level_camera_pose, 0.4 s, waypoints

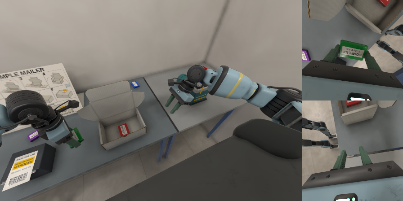R 99 425 348, -43 88 -19, -42 -1 91, 40. L -325 422 189, 0 100 5, 71 4 -70, 74. Base. Camera 1333, 0 73 69, 100 0 0
R525606337457588481458499591040 L419606297500600505571504430074 B500500500

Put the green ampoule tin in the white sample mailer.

L445608307500600501544501410064
